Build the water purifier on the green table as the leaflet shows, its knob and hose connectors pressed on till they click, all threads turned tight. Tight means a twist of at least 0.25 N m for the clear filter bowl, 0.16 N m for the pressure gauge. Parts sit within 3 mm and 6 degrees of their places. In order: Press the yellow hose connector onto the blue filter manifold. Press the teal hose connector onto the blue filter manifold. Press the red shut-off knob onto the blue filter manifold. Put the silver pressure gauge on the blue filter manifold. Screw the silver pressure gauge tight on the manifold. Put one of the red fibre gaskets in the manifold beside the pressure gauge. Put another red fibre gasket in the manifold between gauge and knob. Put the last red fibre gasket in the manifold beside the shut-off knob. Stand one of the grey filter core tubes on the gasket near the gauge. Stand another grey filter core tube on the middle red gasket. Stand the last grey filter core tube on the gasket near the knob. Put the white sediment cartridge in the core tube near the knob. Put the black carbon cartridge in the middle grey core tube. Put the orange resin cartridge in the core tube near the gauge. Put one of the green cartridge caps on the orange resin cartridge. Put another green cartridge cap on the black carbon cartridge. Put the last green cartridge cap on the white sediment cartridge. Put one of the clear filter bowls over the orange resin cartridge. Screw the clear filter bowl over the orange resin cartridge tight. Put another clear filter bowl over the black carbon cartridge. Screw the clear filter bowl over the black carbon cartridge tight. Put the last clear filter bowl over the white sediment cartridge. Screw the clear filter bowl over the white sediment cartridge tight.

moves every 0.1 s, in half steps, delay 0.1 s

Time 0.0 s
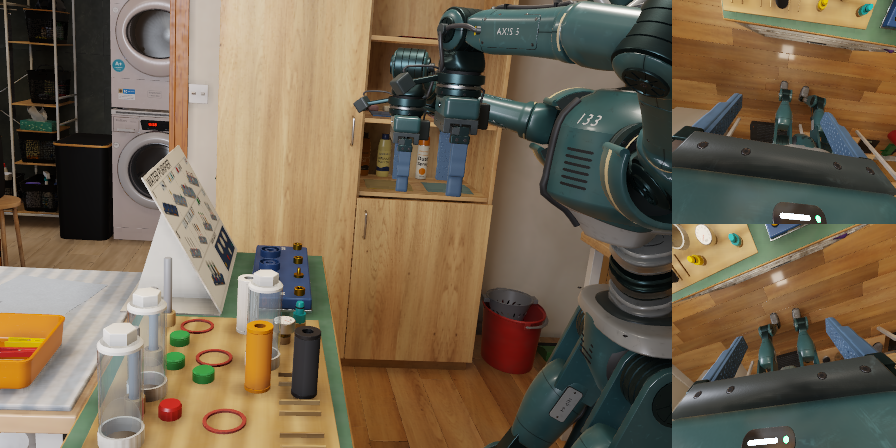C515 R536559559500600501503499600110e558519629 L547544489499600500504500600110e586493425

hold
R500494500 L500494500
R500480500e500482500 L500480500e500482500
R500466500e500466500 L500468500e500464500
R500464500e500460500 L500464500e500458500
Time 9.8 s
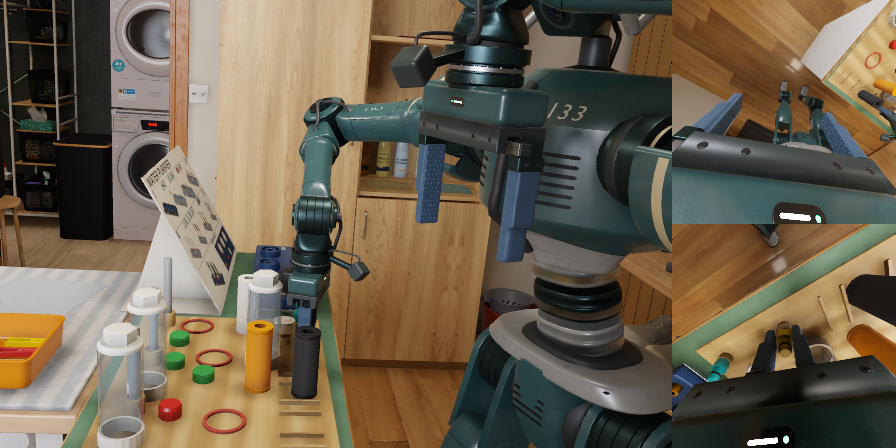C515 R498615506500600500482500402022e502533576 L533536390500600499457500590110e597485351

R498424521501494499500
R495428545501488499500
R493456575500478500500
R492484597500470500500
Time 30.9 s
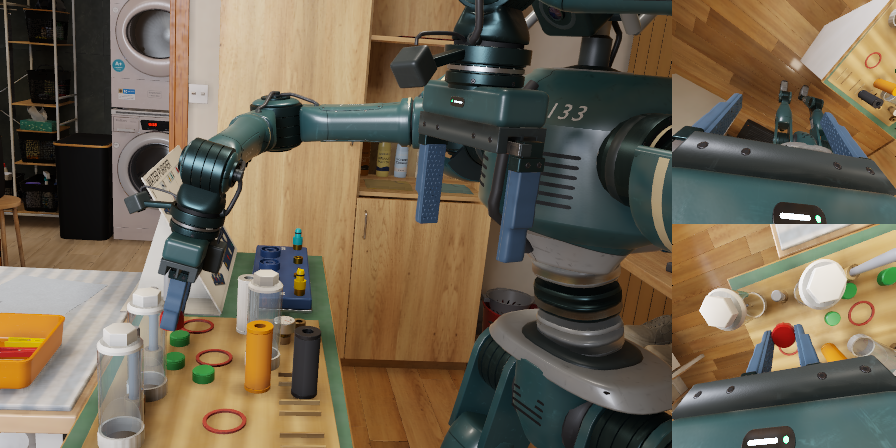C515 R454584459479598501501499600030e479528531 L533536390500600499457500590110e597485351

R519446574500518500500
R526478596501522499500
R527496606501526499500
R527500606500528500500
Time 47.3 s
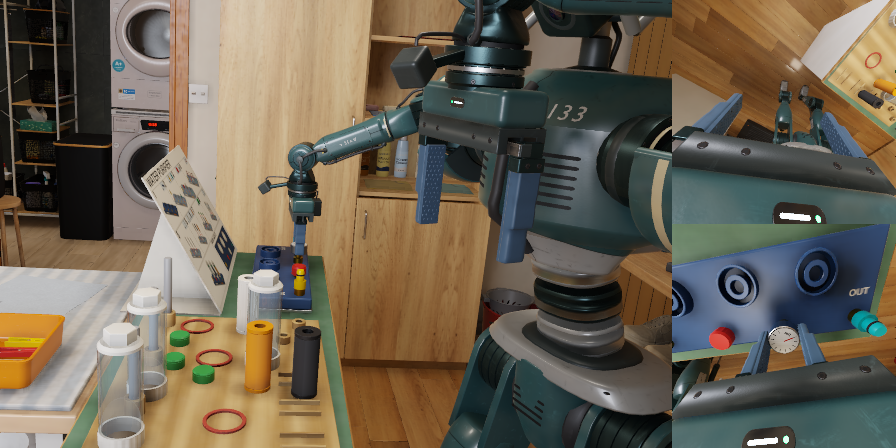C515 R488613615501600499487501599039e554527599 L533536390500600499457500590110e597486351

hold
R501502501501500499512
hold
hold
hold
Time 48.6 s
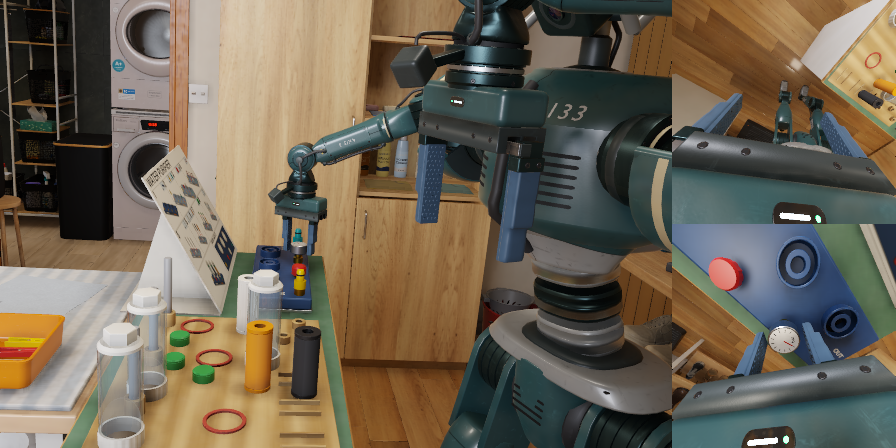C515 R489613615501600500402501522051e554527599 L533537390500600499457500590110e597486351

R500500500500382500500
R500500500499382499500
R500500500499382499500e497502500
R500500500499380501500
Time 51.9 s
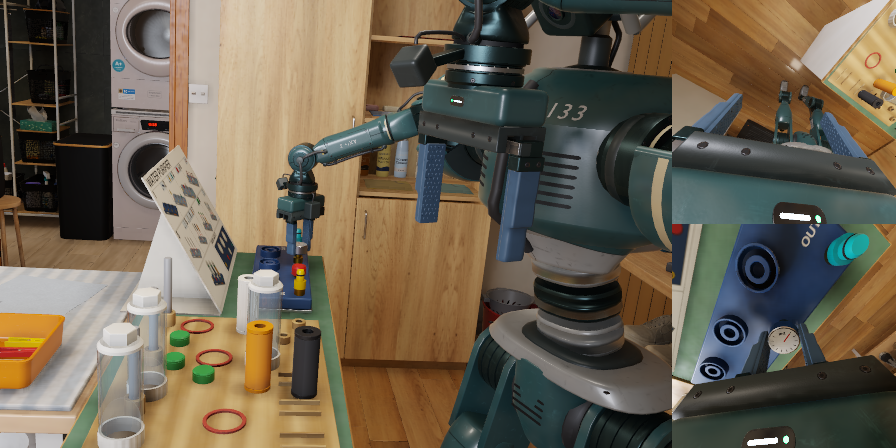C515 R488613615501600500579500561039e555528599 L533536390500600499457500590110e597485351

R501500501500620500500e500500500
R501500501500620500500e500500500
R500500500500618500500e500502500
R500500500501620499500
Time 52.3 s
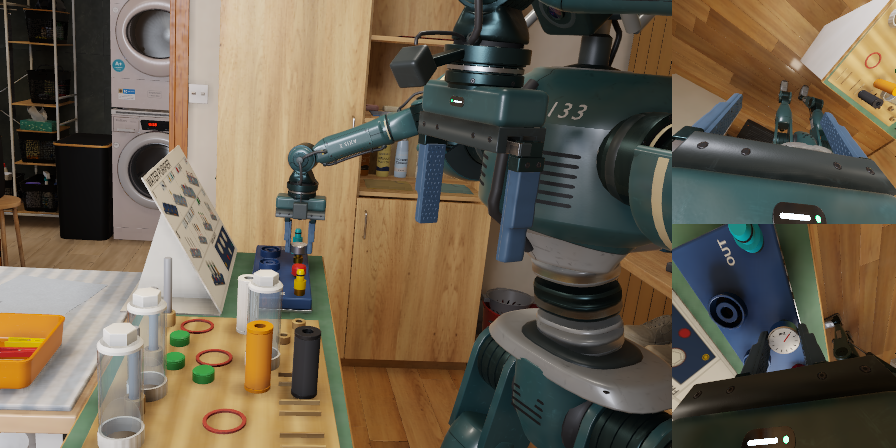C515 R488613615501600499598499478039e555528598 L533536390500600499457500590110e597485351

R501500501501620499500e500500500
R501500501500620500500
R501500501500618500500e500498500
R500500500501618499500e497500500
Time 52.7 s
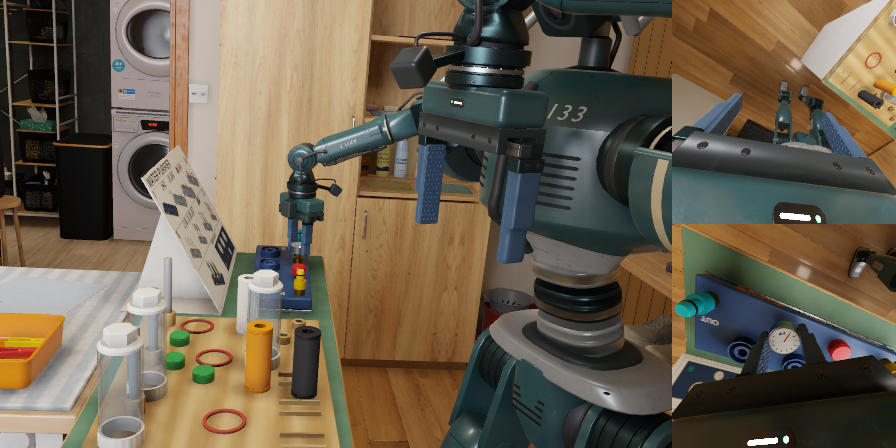C515 R489613615501600499536499407039e554528599 L533536390500600499457500590110e597486351

R500500500501618499500
R500500500500620500500e500500500
R501500501501620499500
R501500501501620499500e500500500
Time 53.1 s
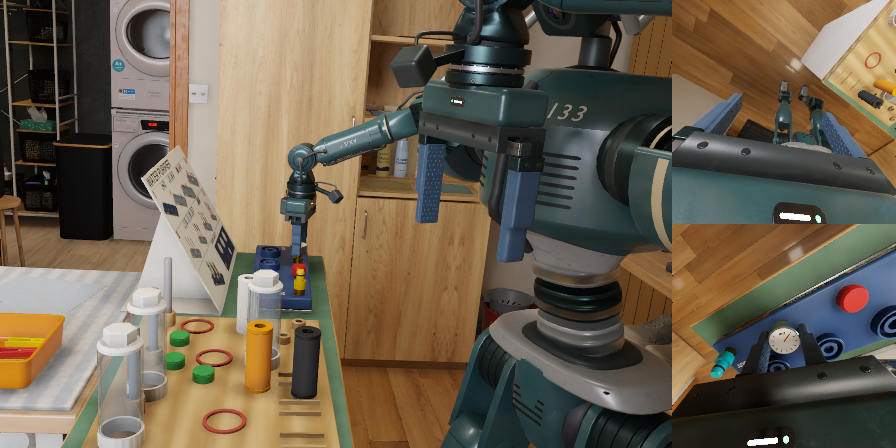C515 R489613615501600499461500408039e554527599 L533536390500600499457500590110e597486351

R501500501503620500500
R501500501501620499500e497500500
R501500501501618499500
R501500501501618499500e497496500
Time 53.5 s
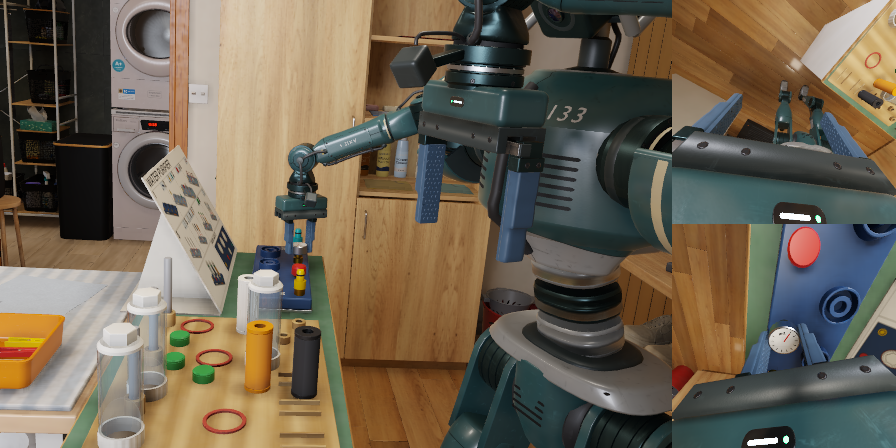C515 R488613614501600499404500471039e554527599 L533536390500600499457500590110e597485351

R501500501501618499500
R501500501501620499500e500500500
R501500501501618499500
R501500501501620499500e497500500
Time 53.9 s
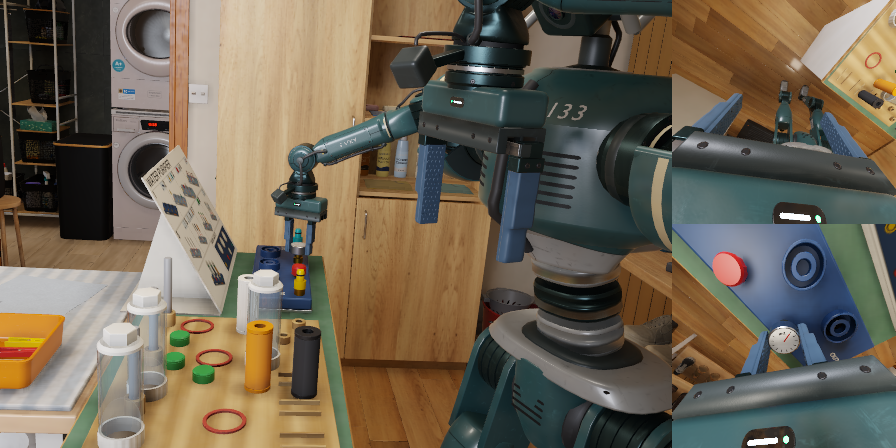C515 R488614615500600499416501554039e554527599 L533537390500600499457500590110e597486351

R501500501501620499500
R501500501500612500512e500500500
R501500501500572500500
hold
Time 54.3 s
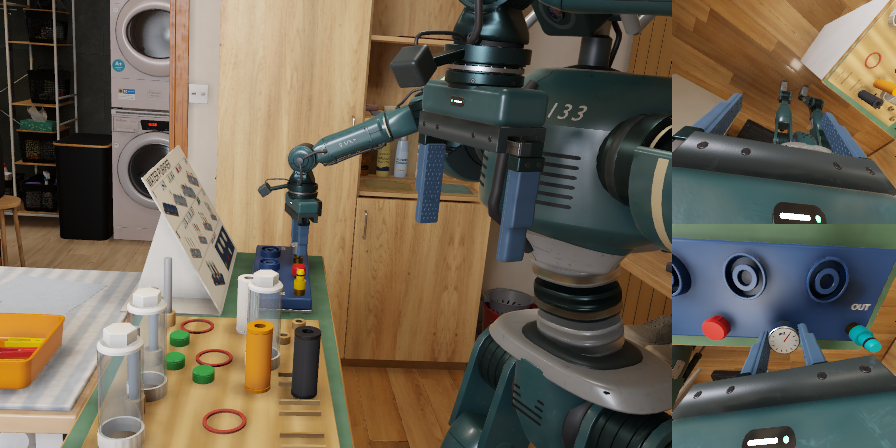C515 R489614615500600500483501598044e554527599 L533537390500600499457500590110e597486351

hold
hold
hold
hold
R500500500500452500500
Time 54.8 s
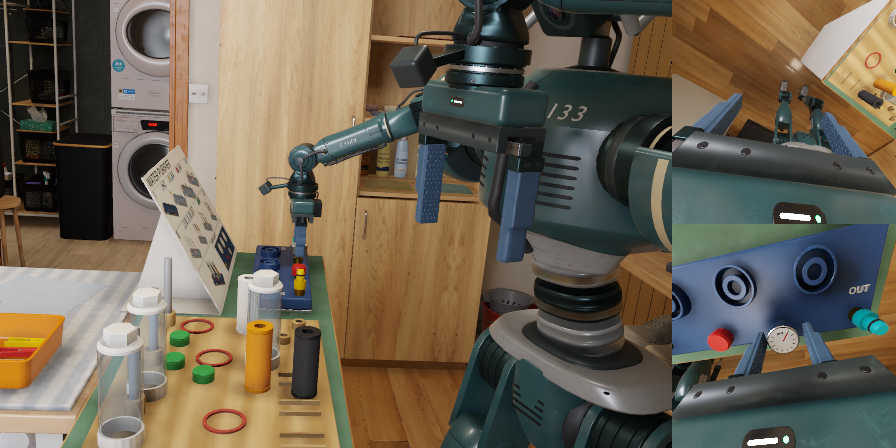C515 R489614615501600500487500599051e554527599 L533536390500600499457500590110e597486351

R500500500500404500500e500502500
R499500499500382500500
R500500500500380500500e500504500
R500500500500380500500
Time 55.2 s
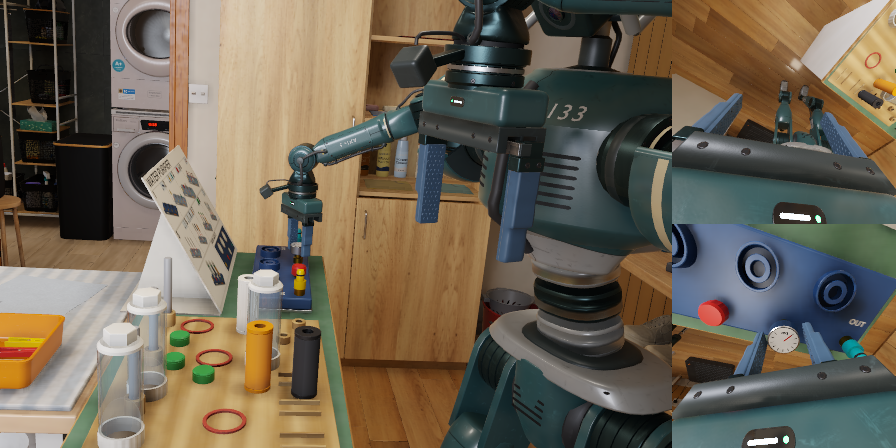C515 R489614615501600500428501570051e554527599 L533536390500600499457500590110e597486351

R500500500500382500500e500504500
R500500500500380500500
R500500500500382500500e500504500
R500500500500382500500
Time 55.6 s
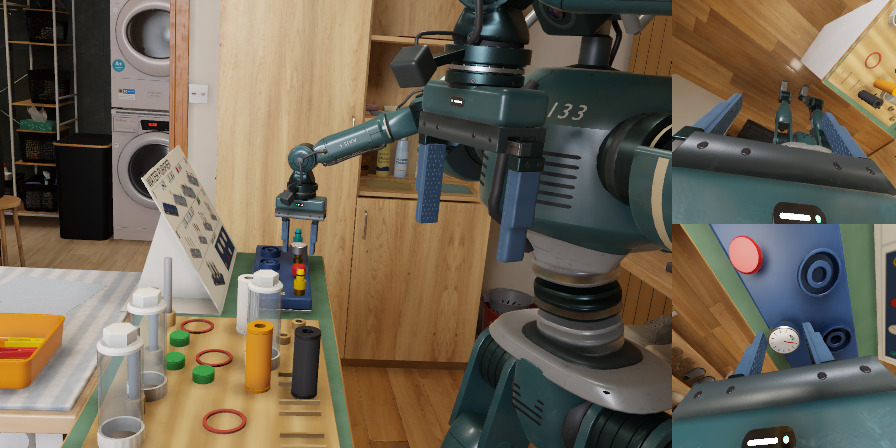C515 R489614615501600499401501490051e554527599 L533536390500600499457500590110e597485351

R500500500500380500500e503506500
R500500500500382500500
R500498500500380500500e503506500
R500500500500382500500
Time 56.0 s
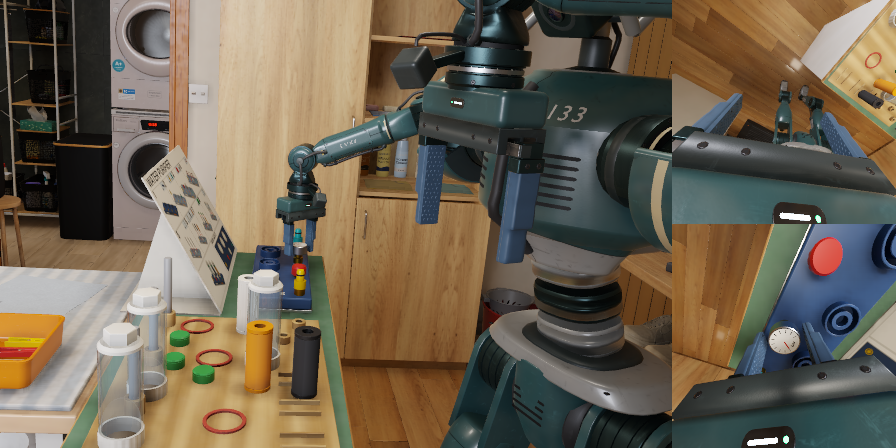C515 R489614615501600500444500417051e554528599 L533536390500600499457500590110e597486351

R500502500500380500500e500504500
R500500500500382500500
R500500500500380500500e500502500
R500500500499382499500
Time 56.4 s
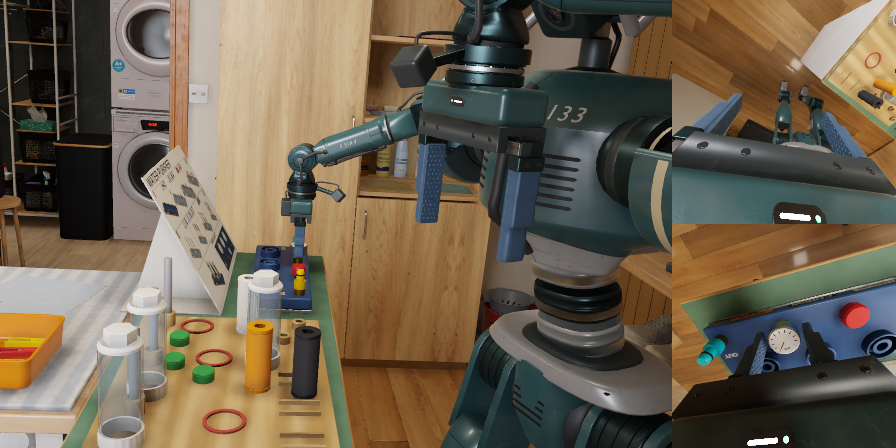C515 R489613615501600500527500404051e555528599 L533536390500600499457500590110e597486351

R500500500499380499500e497504500
R500500500500380500500
R500500500500382500500e500504500
R500500500500382500500
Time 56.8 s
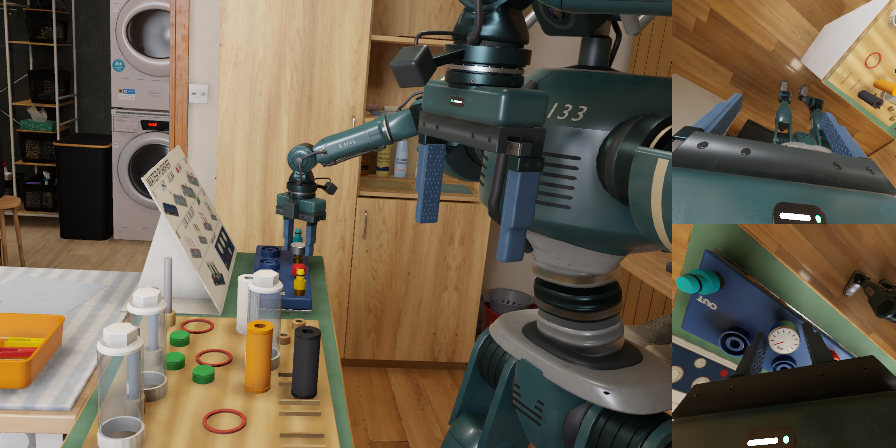C515 R489614615501600500595499470051e554528599 L533536390500600499457500590110e597485351

R500500500500380500500e503502500
R501500501499380499500
R500498500499382499500e500506500
R500500500500382500500
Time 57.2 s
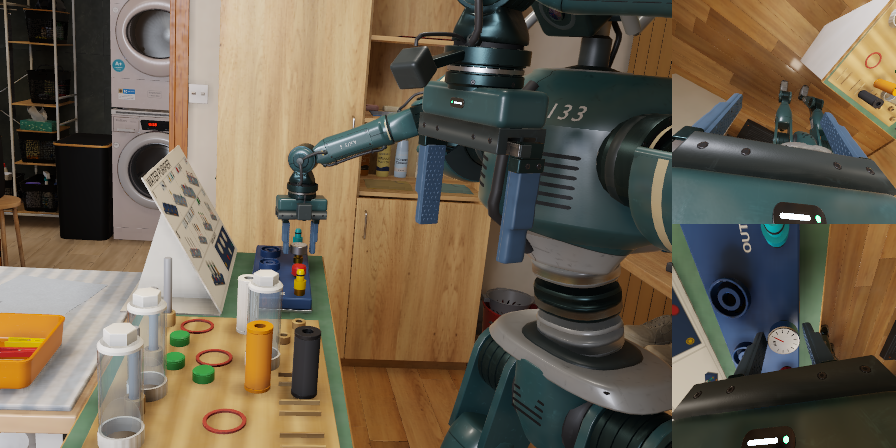C515 R489613615501600500589499545051e555528599 L533536390500600499457500590110e597486351

R500500500500390500484
R500500500500430500500
R499500499500474500500e500506500
R501500501500496500500
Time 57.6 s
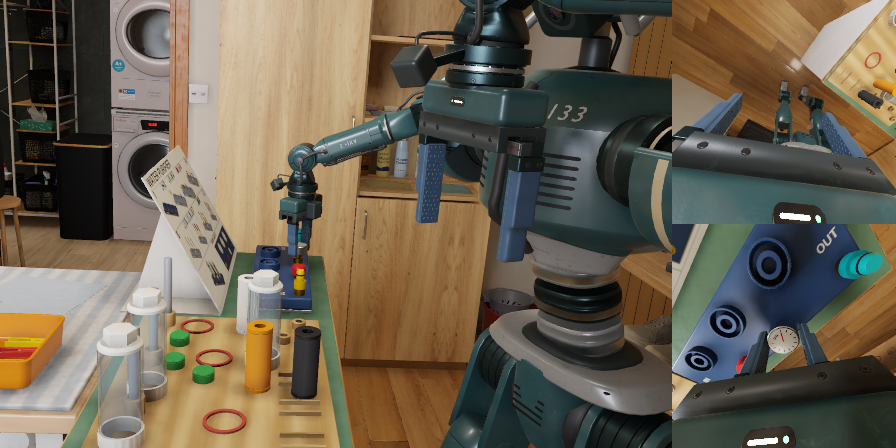C515 R488613615501600500545500589039e555528599 L533536390500600499457500590110e597486351

hold
R501500501500500500496
hold
hold
R501500501500548500500
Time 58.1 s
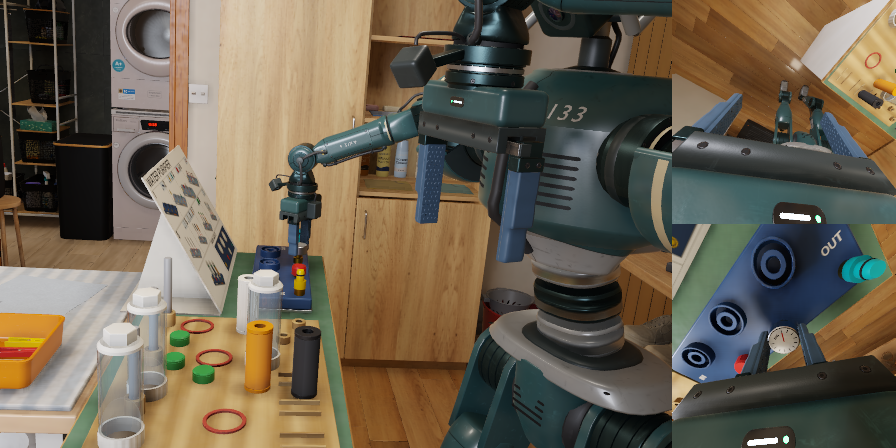C515 R488613615501600500548500588039e555529598 L533536390500600499457500590110e597486351

R501502501500598500500e497498500
R501502501500620500500
R501502501500620500500e500502500
R501502501500618500500
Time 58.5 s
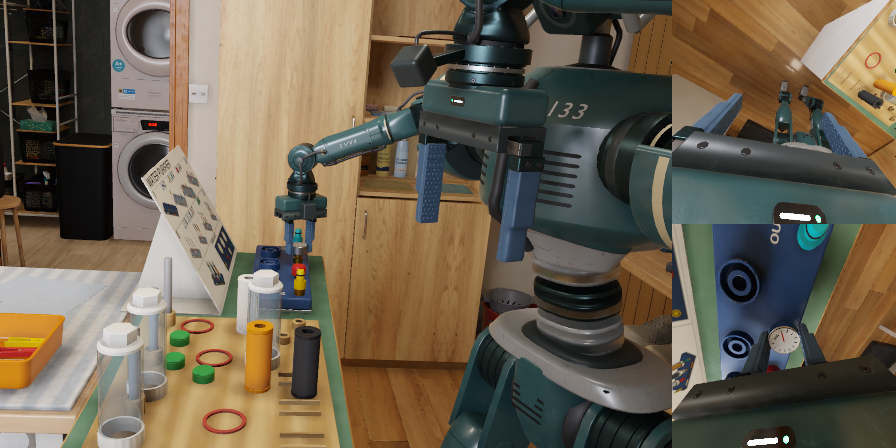C515 R488613615501600500595499531039e554528598 L533537390500600499457500590110e597485351

R501502501500618500500e500502500
R500502500500620500500
R500502500500620500500e500498500
R500502500500618500500e503504500
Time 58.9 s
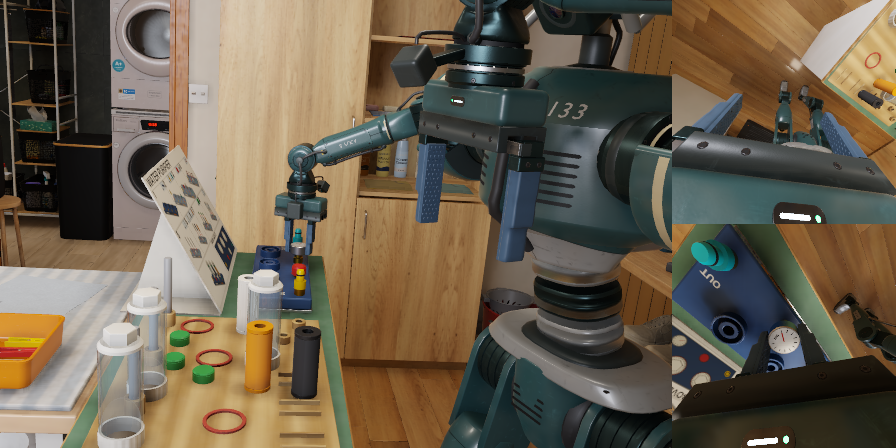C515 R488614615501600499585499448039e554528599 L533537390500600499457500590110e597485351

R501502501503618500500
R501502501501618499500e497498500
R500502500500620500500
R500502500501620501500e503500500
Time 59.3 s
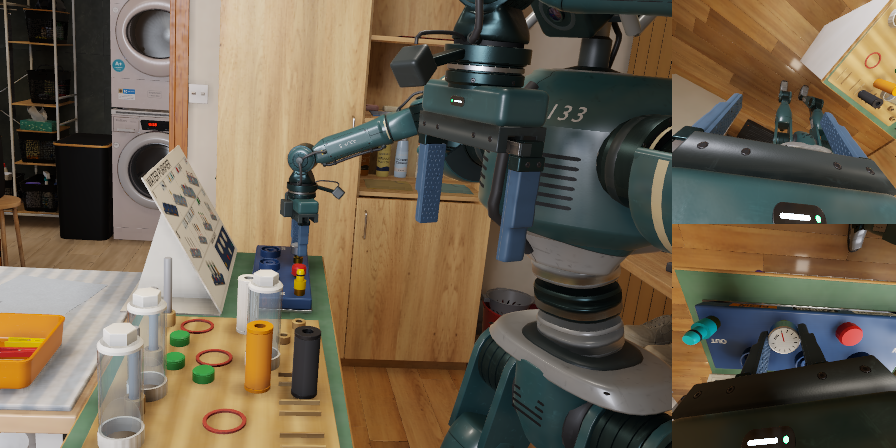C515 R489614615501600499515499401039e554528599 L533536390500600499457500590110e597485351

R500502500501620499500
R500502500500620500500e500502500
R501502501501620501500
R501502501501618499500e497500500
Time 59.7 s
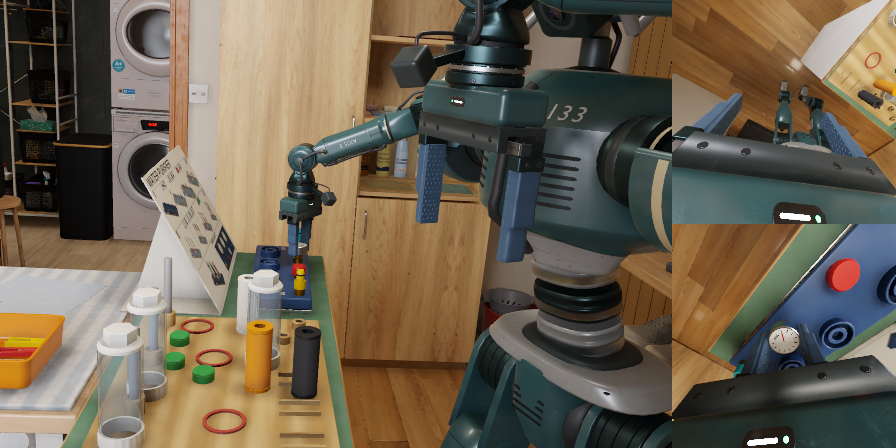C515 R489614615501600499426500433039e554528599 L533536390500600499457500590110e597486351

R501502501501618499500
R501502501500620500500e500500500
R501502501501618499500
R501502501501618499500e497498500
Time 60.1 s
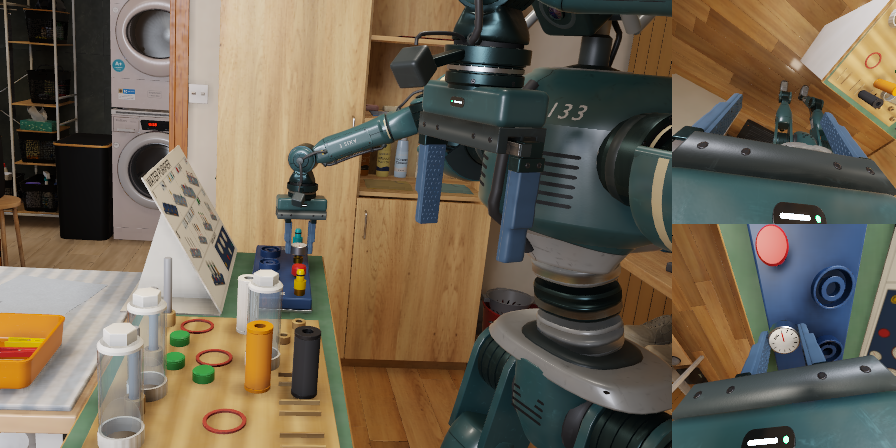C515 R488614614501600500401501514039e554527599 L533536390500600499457500590110e597485351

R501502501500620500500
R501502501500620500500e500502500
R501502501501618499500
R501502501501618499500e497500500
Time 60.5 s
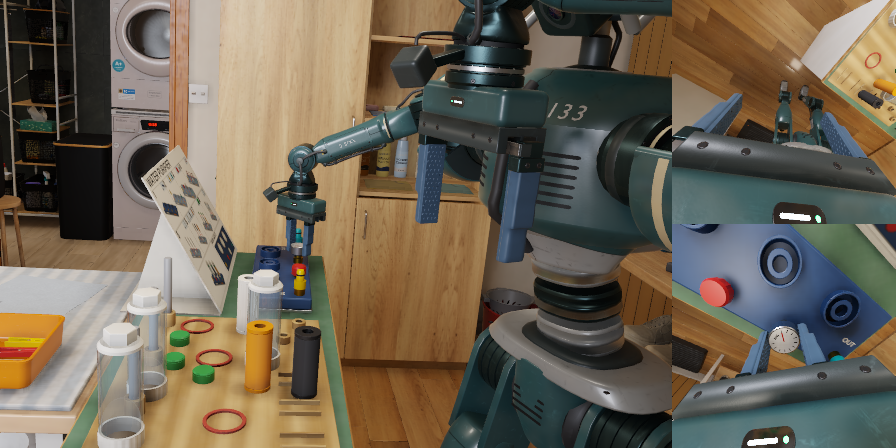C515 R488614615501600500438501579039e554527599 L533536390500600499457500590110e597485351

R501502501500612500512
R501502501500572500500
hold
R499498499500504500500
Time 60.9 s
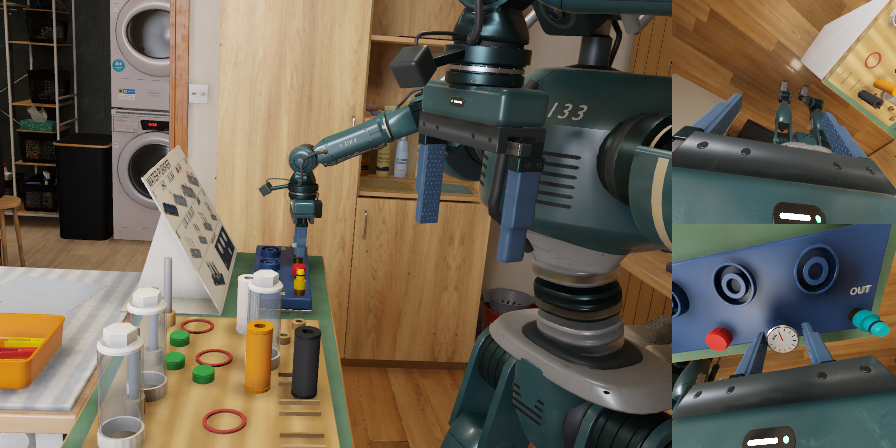C515 R489614615501600499487501599051e554526599 L533536390500600499457500590110e597485351

R499498499
hold
hold
R500500500500454500500e503506500
R500500500500408500500
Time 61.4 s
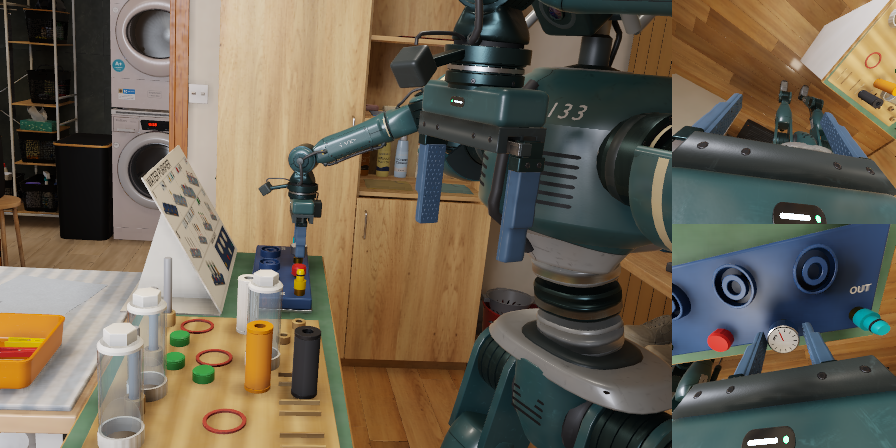C515 R489614615501600500475501597051e554527599 L533536390500600499457500590110e597486351

R500500500500388500500e500504500
R500500500500388500500
R500500500500386500500e500504500
R500500500500388500500
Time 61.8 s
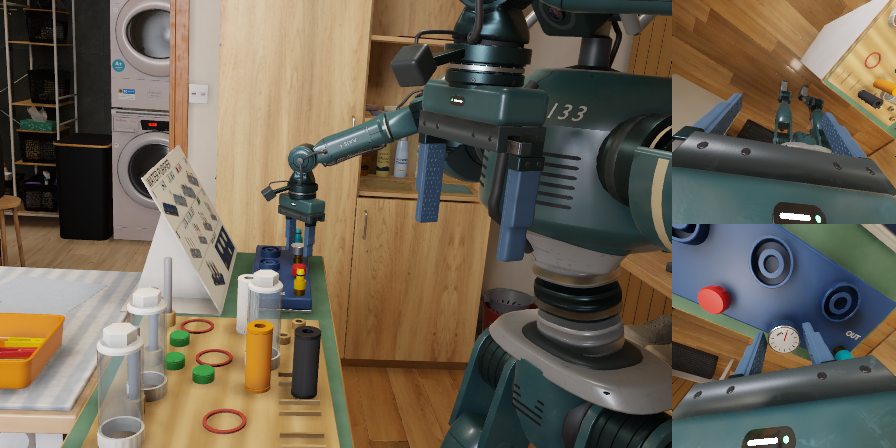C515 R489614615501600500412501547051e554527599 L533536390500600499457500590110e597485351

R500500500500388500500e500502500
R500500500500386500500
R499500501500388500500e500506500
R499500501500388500500
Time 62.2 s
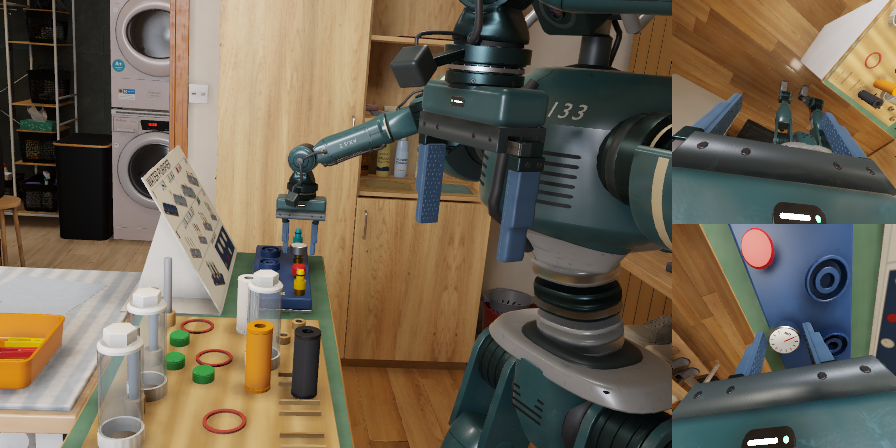C515 R489614615501600500406501467051e554527599 L533536390500600499457500590110e597485351

R500500500500388500500e503504500
R500500500500386500500
R500500500500388500500e500504500
R500500500500388500500
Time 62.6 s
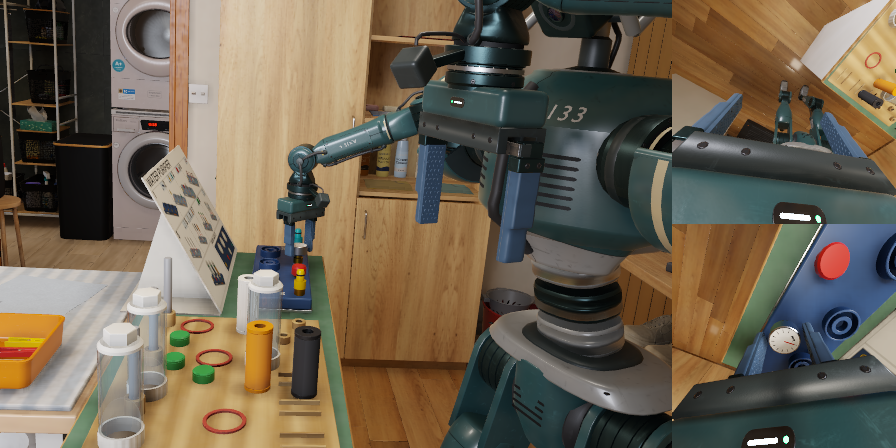C515 R488614615501600500460500408051e554528599 L533536390500600499457500590110e597486351

R500500500500388500500e500502500
R500500500499386499500
R500500500499386499500e500506500
R500500500500388500500
